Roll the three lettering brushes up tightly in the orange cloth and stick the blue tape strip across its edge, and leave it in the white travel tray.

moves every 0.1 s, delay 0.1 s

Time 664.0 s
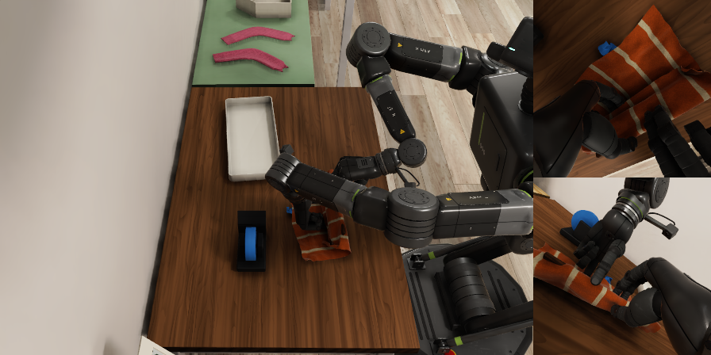C547 R543755470453588497412453494010t514532625i524558626m507557625r490542558l478541552e565688540 L540758457588547506546412503040t515483625i524427625m507429625r490458558l478459553e569697406

L501497500t500504500i500493500m500491500r500501505l501502506
Li500493500m500492500l500501504
L501497500r500500502l500501504
L496496499i500499500r500500502l500500502
R501499500 L490493497
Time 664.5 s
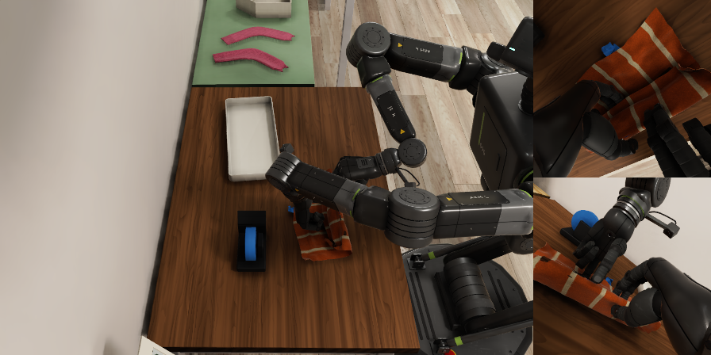C547 R543755470453588497412453494010t514532625i524557626m507558625r490542558l478541552e565688540 L539757457588547507547412503053t515487625i524419625m507419625r490459564l478461559e569697407

L488492496r500500502
L488491494500500501500i500501500m500501500
L489487490500500504500
L490483484500500508500e503484489
L493478476499500512500e508474475
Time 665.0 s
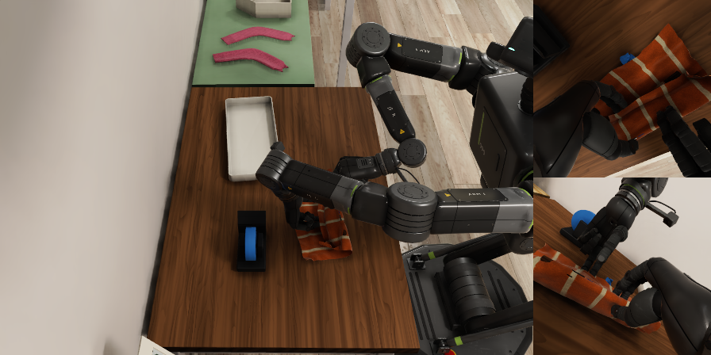C547 R543755470453588497412453494010t514532625i524557626m507558625r490542558l478541552e565688540 L532752452585552507552414503052t515487625i524420625m507419625r490460566l478461560e569694408

L495477471499500515500
L496478471500502516500
L498483474501504515500
L500488478502507515500
L501491482503510515500
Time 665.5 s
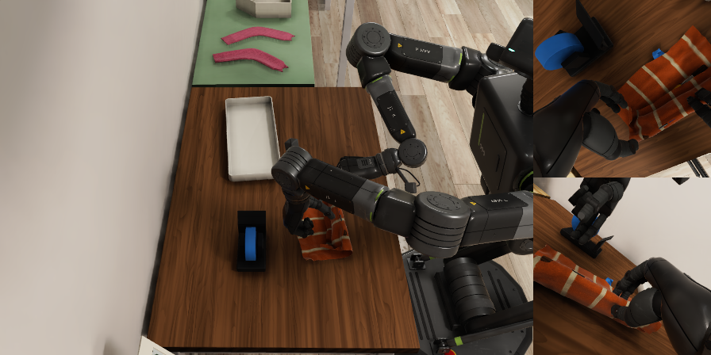C547 R543755470453588497412453494010t514532625i524557626m507558625r490542558l478541552e565688540 L529743438568573503573432499052t515487625i524420625m507420625r490460566l478461560e577683389

L502492483504511515500
L503493483504511515500e519492471
L503493482503510515500
L503493483503510515500
L503494483504511515500
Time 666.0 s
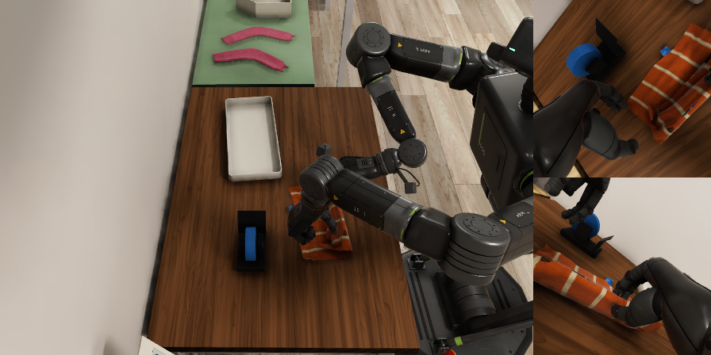C547 R543755470453588497412453494010t514532625i524557626m507558625r490542558l478541552e565688540 L529741428545589497587455479052t515487625i524420625m507420625r490460566l478461560e588679373

L503494482504511515500
L503494482504510514500
L503494483504510514500
L503494483503511515500
L504494482503511515500
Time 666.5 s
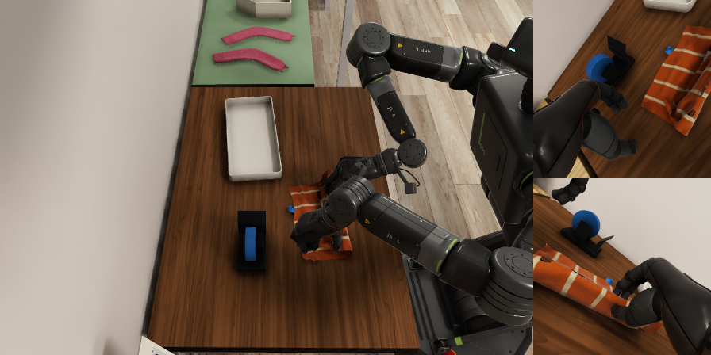C547 R543755470453588497412453494010t514532625i524557626m507558625r490542558l478541552e565688540 L529738418518598497589482459052t515487625i524420625m507420625r490460566l478461560e601684357

L504495482504511515500
L503495483504510514500
L502496490502506508500
L501498497
L500499502500500500500
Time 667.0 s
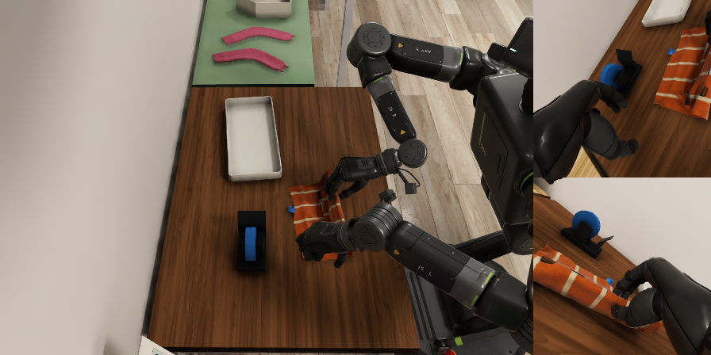C547 R543755470453588497412453494010t514532625i524557626m507558625r490542558l478541552e565688540 L529737411500600500585500447052t515487625i524420625m507420625r490460566l478461560e610689349

hold
hold
hold
R498498501501500494500
R495498501501500487500
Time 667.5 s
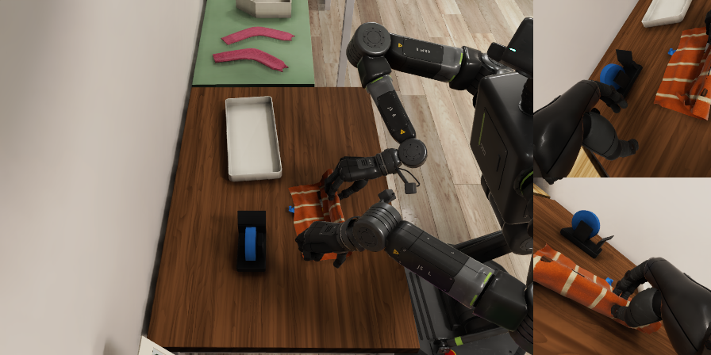C547 R543755470456590497411456493010t514532625i524557626m507558625r490542558l478541552e566688541 L529737411500600500585500447052t515487625i524420625m507420625r490460566l478461560e610689349

R493497501501500484500
R493497501501500484500 L501499501
R493497500501500483500e504492510
R494498500501499484500
R493498500501500484500
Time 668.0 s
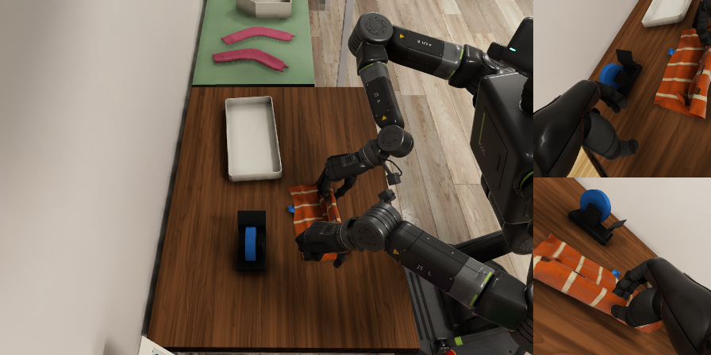C547 R540755470484599500402484492010t514532625i524557626m507558626r490542558l478541552e567685547 L529737411500600500585500447052t515487625i524420625m507420625r490460566l478461560e610689349

R491500501501500484500m499495498
R491501501500500484500
R491501501500500484500
R491501500501500484500
R490502500501500484500
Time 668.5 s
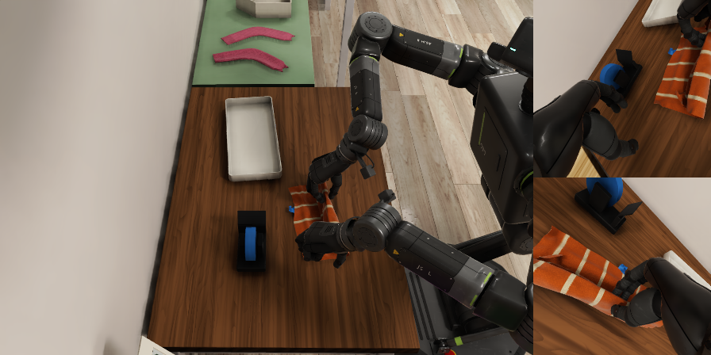C547 R536756470515599501401515493010t514533625i524557626m506558626r490542558l478541552e567687548 L529737411500600500585500447052t515487625i524420625m507420625r490460566l478461560e610689349

R490503500501500484500e496507490
R490504500501500485500e496507488 Le500497501
R490504500501500485500
R490504500501500485500
R490506501501500485500
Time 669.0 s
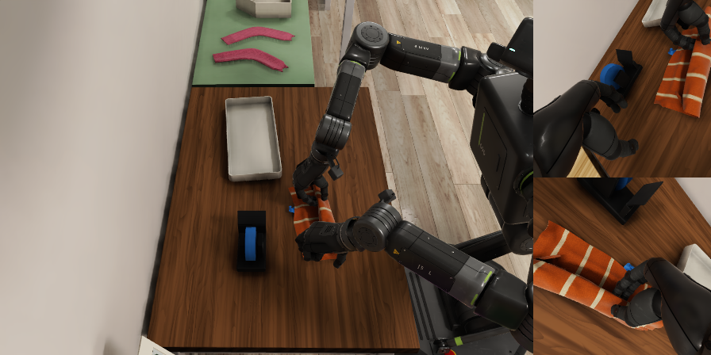C547 R531758469543590504410543493010t514533625i524557626m506558626r490542558l478541552e565692542 L529737411500600500585500447052t515487625i524420625m507420625r490460566l478461560e611688349

R491506500501500485500
R492505500501500486500
R493505500501500488500
R493505501501500489500
R494506501501500489500
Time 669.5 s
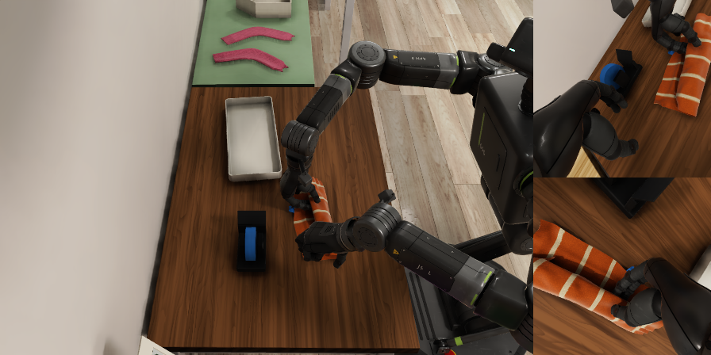C547 R527761469564577505424564494010t514533625i524557626m506558626r490542558l478541552e563700531 L529737411500600500585500447052t515487625i524420625m507420625r490460566l478461560e611688349

R494506501501500489500
R494505500501500490500
R497503500500500494500
R500500501
R501499502500500500500
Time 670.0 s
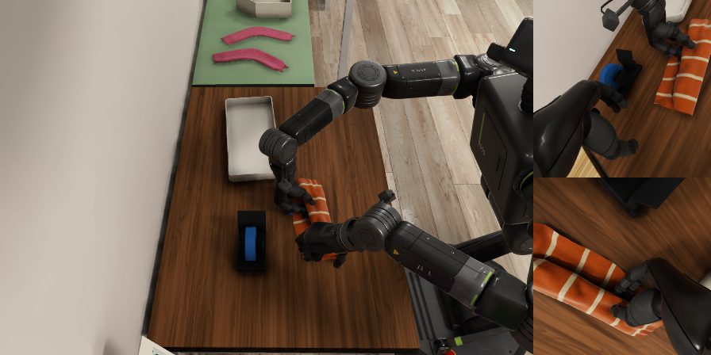C547 R525763469574567506433574495010t514533625i524557625m506558626r490542558l478541552e563705521 L529737411500600500585500447052t515487625i524420625m507420625r490460566l478461560e611688349

hold
R501500501
hold
hold
hold
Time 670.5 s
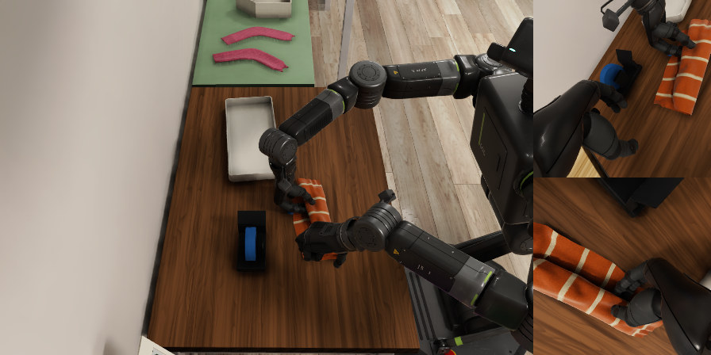C547 R525763469574567506433574495010t514532625i524557625m506557626r490542558l478541552e563705521 L529737411500600500585500447052t515487625i524420625m507420625r490460566l478461560e611688349

hold
R504500501
R506500502500501500500
R506499502t501506498i500500499m500500499r500500502l500500501
R505498502500500500500t501496499i500509500m500509500r500500504
R505497501500500501500t501490499i500515500m500514500r500497505l500499504
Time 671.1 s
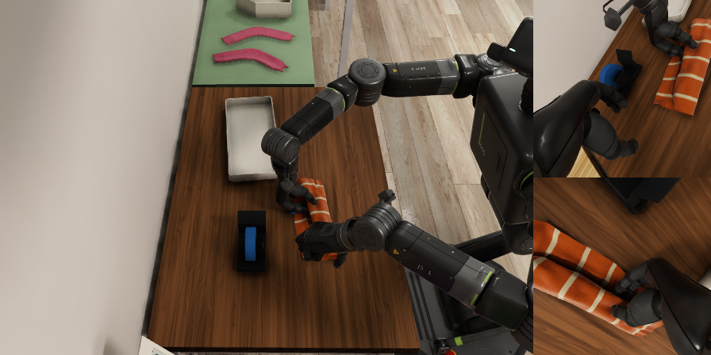C547 R526763469574567506433574495011t514533625i524559625m506559625r490542559l478541553e563704524 L529737411500600500585500447052t515487625i524420625m507420625r490460566l478461560e611688349

R504496501t501488499i500514500m500515500r500498506
R504496501499500501500t500491500m500515501
R503497501499500501500m500514501r500501503l500500502
R503498501500500501500t500499500m500512501
R503498501500500502500m500511502r500500501l500500502
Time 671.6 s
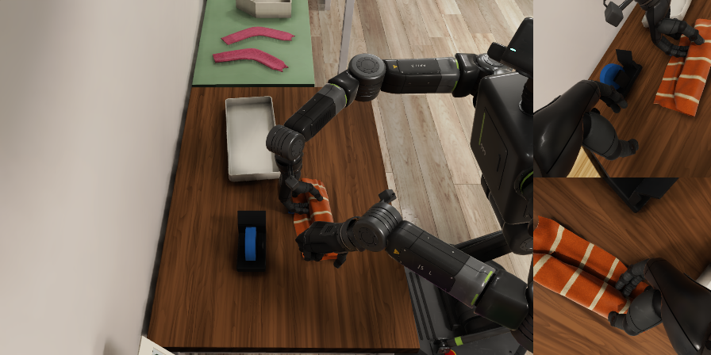C547 R528761469572569505431572495035t515521624i524572625m506571624r490540566l478540557e563703527 L529737411500600500585500447052t515487625i524420625m507420625r490460566l478461560e611688349

R502498501499500505500m500510502e500492509
R500499502499500509500
R499499502499500511500l501499502
R500498501499500512500m500504501l501499501
R501495501499500514500m500502501
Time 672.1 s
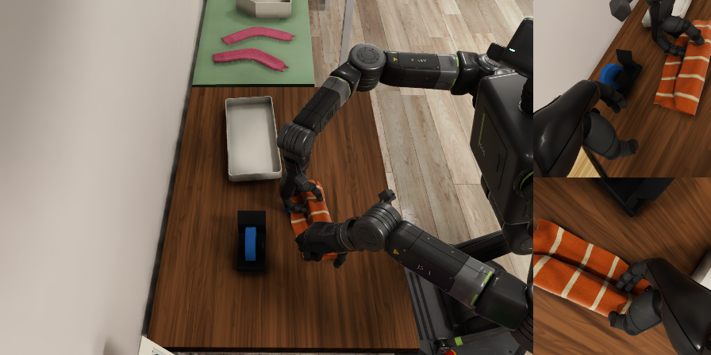C547 R527761469560580505420560494039t515521624i524573625m506578625r490540566l479539560e563698534 L529737411500600500585500447052t515487625i524420625m507420625r490460566l478461560e611688349

R502492501499500516500m500500501
R503488502498500516500m500498500
R504485504498500517500m500496500
R504481508499500518500m500495499
R504478512498500518500t500502500i500498500e509477522
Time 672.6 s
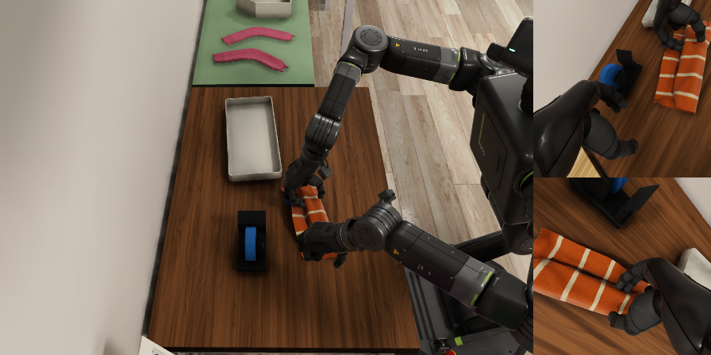C547 R527756471533594503406533493038t515521624i524573625m506575626r490540566l479539559e566690544 L529737411500600500585500447052t515487625i524420625m507420625r490460566l478461560e611688349

R504480518497496514500t500500501i500501500
R504484524496491510500t500504499i500499500m500497499r500500499l500500499
R505488529495488508500t500501500i500499500m500498500r499500500l500500501
R505490532495487507500t500503499i500499500m500499500l500500501
R505492534495486506500t500505499i500498500m500498500r500501498l500500499
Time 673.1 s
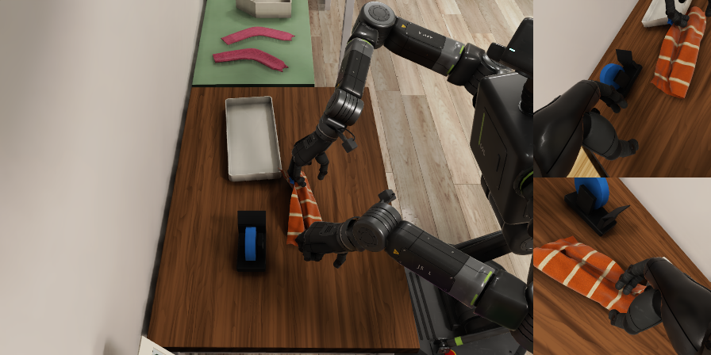C547 R528748483513599498404512476032t515524624i524571625m506572625r490540566l479539560e573686564 L529737412500600500585500447052t515487625i524420625m507420625r490460566l478461560e611688349

R505492534495486506500t500499500i500501500m501500500r501500500l501500500
R506492533495486506500t500503500i500499500m500498500r500500499l500500499e526507542
R505492531495486506500t500498501r500500501l500500501
R503494520t500501500
R502498507499497501500t500505499i500497500m500497499r500501498l500501498
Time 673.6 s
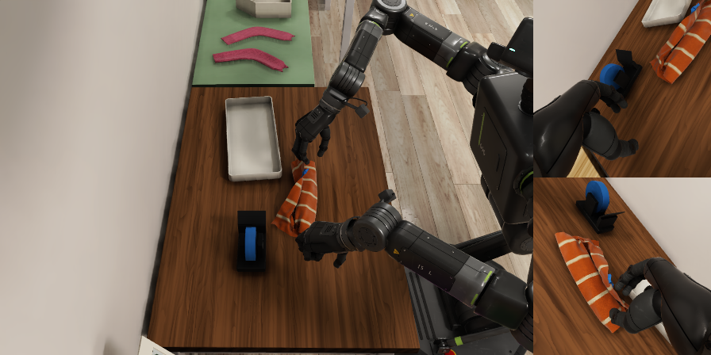C547 R530745498504600492411500454029t515526624i524570625m506570625r490540566l478539559e585690584 L529737412500600500585500447052t515487625i524420625m507420625r490460566l478461560e611688349

Rt500499500i500499500m500500501r500500501l501500500
Rm500501500r500500501
Rt500496501m500501501l500500501
R501499501
R503499506499498500500 L501499509499501499500t500496500i500505500m500504500
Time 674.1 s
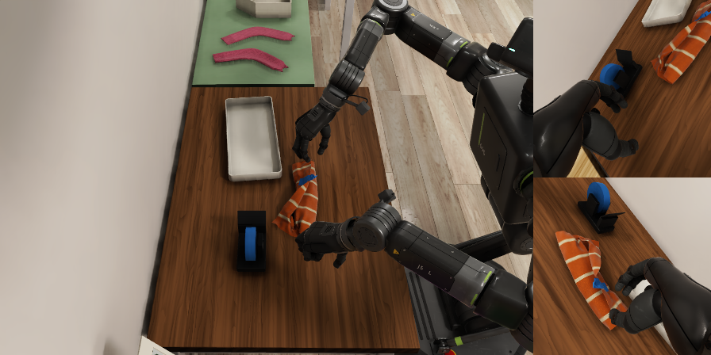C547 R530745498504600492411500454030t515525624i524569625m506570626r490540566l478539559e585690584 L529737412500600500585500447052t515487625i524420625m507420625r490460566l478461560e611688349

R509501517498491499500 L499501528497504497500t500490500i500510500m500510500
R514502527498485498500 L497503546496506495500t500488500i500512500m500512500
R515502532497483497500 L497504554495507494500t500498500i500501500m500501500e462485534
R513502527497485498500 L497504554495507494500t500493498i500503499m500503499r500500498l500500498e462485539
R508500514498491499500 L498504552495506494500t500497500i500502500m500503500r500500501l501500500
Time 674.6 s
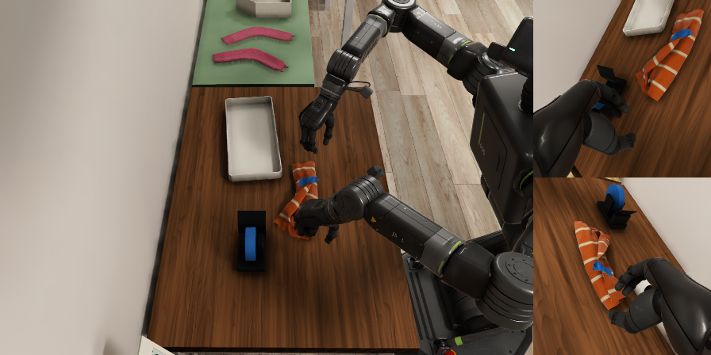C547 R536746510509599490424500434030t515524624i524569625m506569626r490540566l478539559e596695595 L528739433508599493578489439035t515478625i524428625m507428625r490460565l478461559e595683363

L496505549495506494500t500496499m500503500r499500500
L493506542496506494500t500495499i499504499m500503499r500500498l500500499
L490509535496505494500t500501500i500501500m499500500r500500501l500500501
L487509528495504495500t500497500i500502500m500502500r501500500l500500499e478502539
L486510523495503496500t500495499i500502500m500502500r500500498l500500498
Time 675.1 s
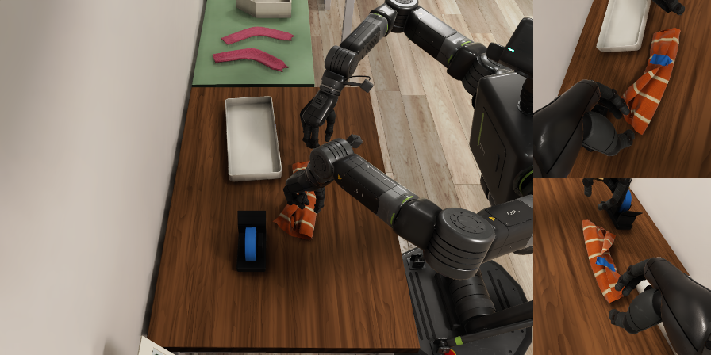C547 R537746511510599490426500432030t515524624i524569625m506569626r490540566l478539559e596696596 L523743454519597482570474433026t515473624i524433625m506432625r490460566l479461559e579682385

L485510520495502496500t500501500i500499500m500499500r500500501l500500501
L484511518496502496500i500499500m500500501l500500501
R501499499 L483511519496503496500t500504501
L483512519495503496500
L484511519495503496500
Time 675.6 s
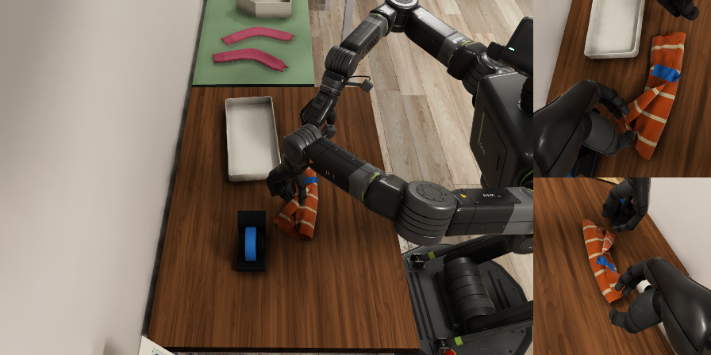C547 R537746511510599490426500432030t515524624i524569625m506569626r490540566l478539559e596696596 L514750465526593473564462433026t515474624i524433625m506433626r490460566l479461559e571688405

L487509516496502496500
L494505508
hold
hold
L501498498
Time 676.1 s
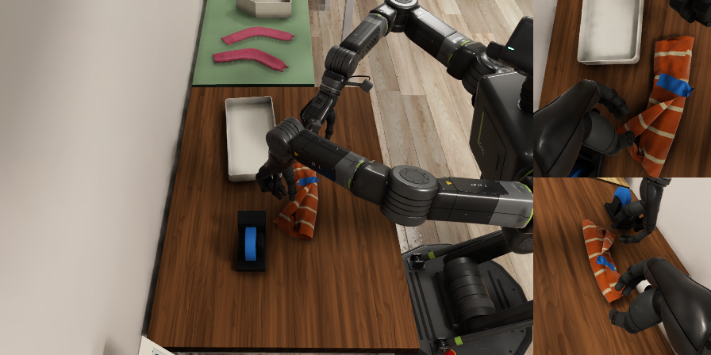C547 R537746511510599490426500432030t515524624i524569625m506569626r490540566l478539559e596695596 L511753469529591469561458433026t515474624i524433625m506433626r490460566l479461559e569692415

hold
hold
L501499499
hold
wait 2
L502508497
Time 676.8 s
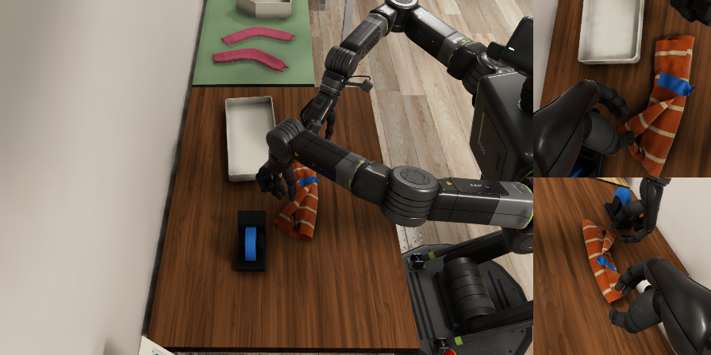C547 R537746511510599490426500432030t515524624i524569625m506569626r490540566l478539559e596696596 L511752469529591469561458433026t515474624i524433625m506433626r490460566l479461559e569692415

L504517496
L504520496e499507497
L503516497
L502512498
L502509499
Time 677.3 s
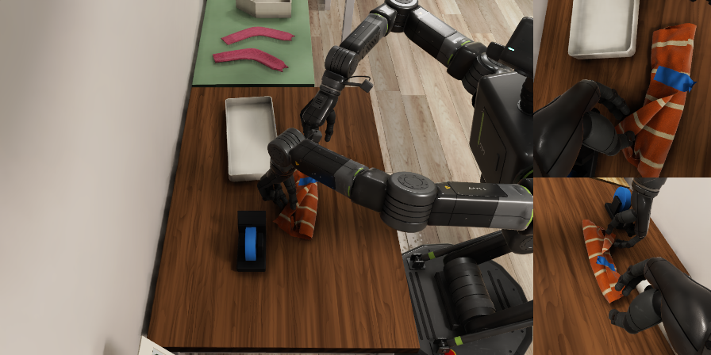C547 R537746511510599490426500432030t515524624i524569625m506569626r490540566l478539559e596696596 L512761468529591469561458433026t515474624i524433625m506433626r490460566l479461559e569695413

L501505499
hold
hold
Lt500497500i500502500m500504499
Lt500495500i500504500m500506499
L501498499i500504500m500506500
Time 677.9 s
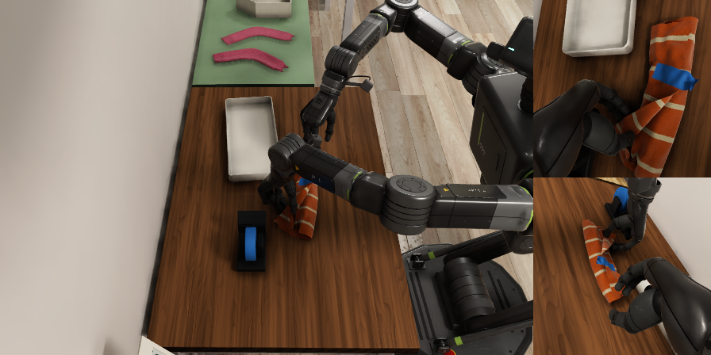C547 R537746511510599490426500432030t515524624i524569625m506569626r490540566l478539559e596696596 L512763468529591469561458433023t515473624i524434625m506435625r490460566l479461559e568696413

Lt500496500i500504500m500505500
Lt500496500i500504500m500504500
Li500504500m500505500
Lt500496500i500505500m500505500
Lt500496500i500505500m500505500
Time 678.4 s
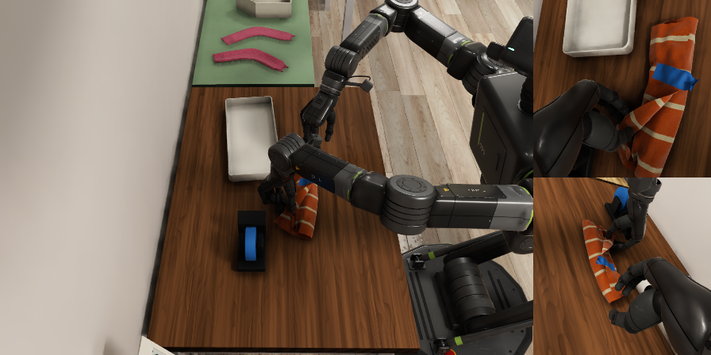C547 R537746511510599490426500432030t515524624i524569625m506569626r490540566l478539559e596696596 L512763468529591469561458433010t515466624i524440625m506443625r490460566l479461559e568696413

Lt500496500i500505500m500505500
Lt500496500i500505500m500505500
Lt500496500i500505500m500505500
Lt500496500i500505500m500505500
Lt500495500i500505500m500505500
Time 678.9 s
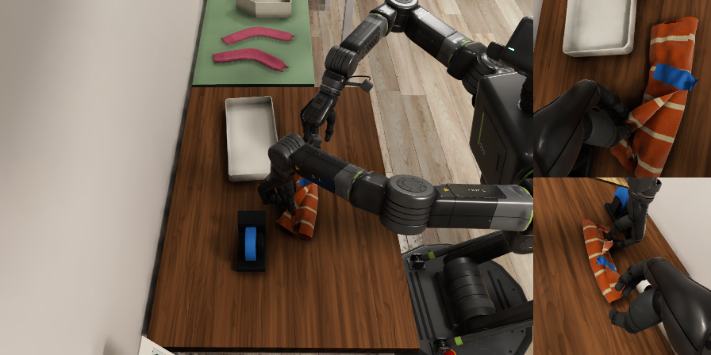C547 R537746511510599490426500432030t515524624i524569625m506569626r490540566l478539559e596696596 L512763468529591469561458433000t515462625i524447626m507449626r490460566l479461559e568696413

Lt500494500i500505499
Lt500492499
Lt500491497i499504499m499506497r500500499
Lt501482493i497507497m498510494r500500497l500500498
Lt502474489i496511495m498514491l501500497
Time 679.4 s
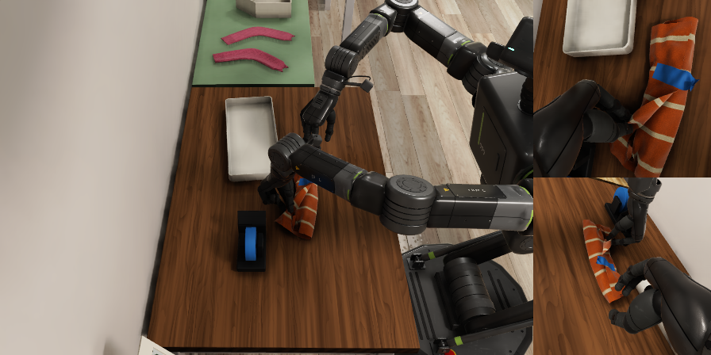C547 R537746511510599490426500432030t515524624i524569625m506569626r490540566l478539559e596696596 L512763468529591469561458433000t515462626i524451625m507450627r490460565l478461559e568696413

Lt502473489i496511495r500500497
L502498499r500500497l501499497
hold
L501497499r500500497l500500498
Li496512495r500500497l500500498
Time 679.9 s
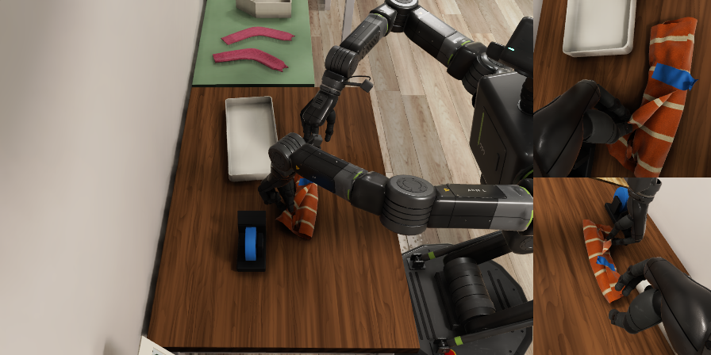C547 R537746511510599490426500432030t515524624i524569625m506569626r490540566l478539559e596696596 L512762468529591469561458433000t516460625i524451625m505452626r491460561l479460555e569696413

L501498499l500500498
L502498498r500499497l500499498
Ll500499498
hold
L501498499r499499499l500499499
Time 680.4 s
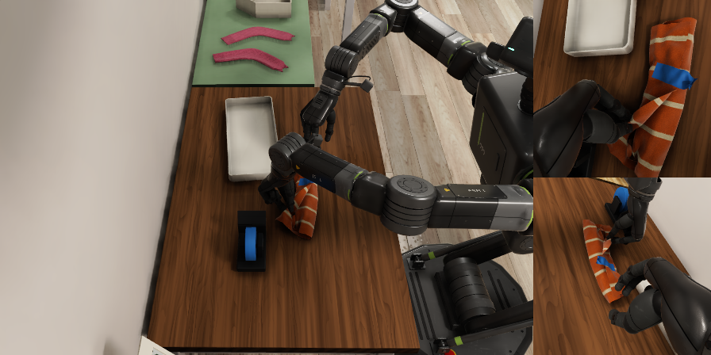C547 R537746511510599490426500432030t515524624i524569625m506569626r490540566l478539559e596696596 L512762467529591469561458433000t516460625i525451625m505452626r490459557l478459551e569696413

Lr499499499l500499499
hold
Lr500499499
hold
Lr500499499
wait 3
L503496496504497505500
L506493494509493511500
L508491491512491513500
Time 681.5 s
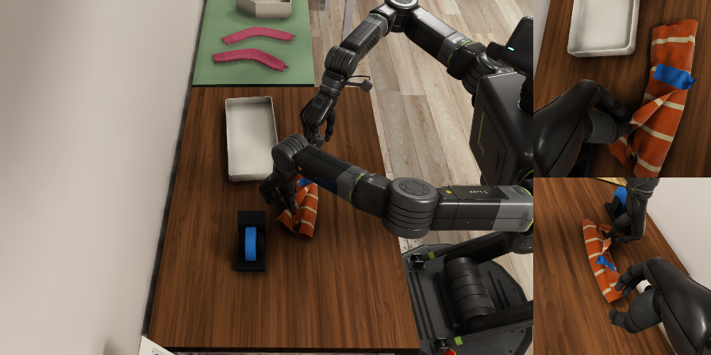C547 R537746511510599489426500432030t515524624i524569625m506569626r490540566l478539559e596696596 L513761466523594475567467434000t516460625i525451625m505452626r490457556l478458551e570693405

L508491492512492512500
L508492493511492512500e512487468
L508494493511491513500
L509495493510491513500
L510496492509490513500
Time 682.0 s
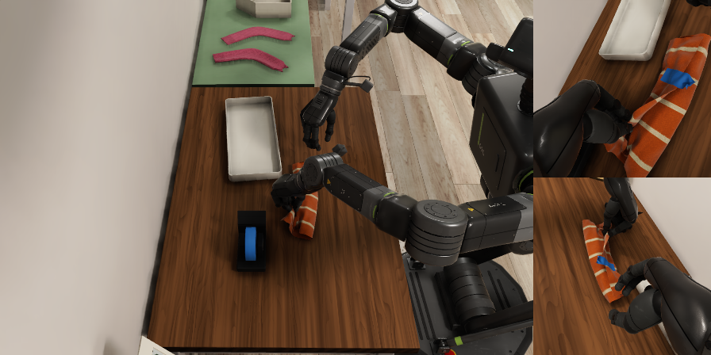C547 R537746511510599489426500432030t515524624i524569625m506569626r490540566l478539559e596696596 L516758464501600497582497442000t516460625i525451625m505452626r490457556l478458551e577686387

L510498492509490513500
L510499493509491513500
L509499494507492511500
L506498496506493509500
L503498498m500511494
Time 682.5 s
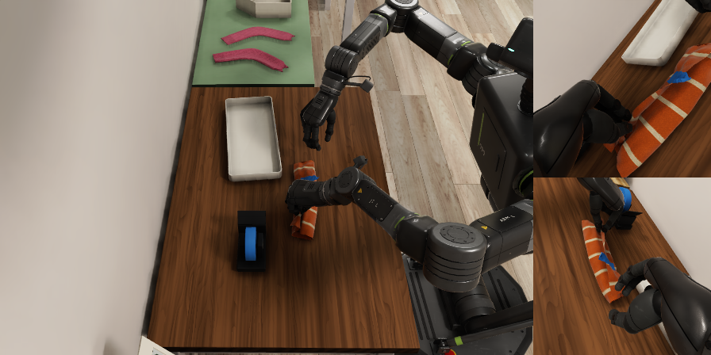C547 R537746511510599490426500432030t515524624i524569625m506569626r490540566l478539559e596696596 L519757461480597510587522457000t516460625i525451625m505452625r490457556l478458551e581691377

L502499499501499502500
hold
hold
hold
hold
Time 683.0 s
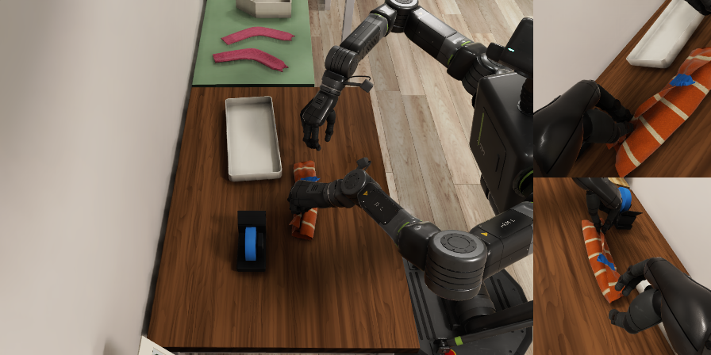C547 R537746511510599490426500432030t515524624i524569625m506569626r490540566l478539559e596696596 L519757461478597510587524458000t518460625i525451625m508452626r490457556l478458551e581692376

hold
hold
hold
L501499499500499501500
L505501497502497506500
L509503496505494512500
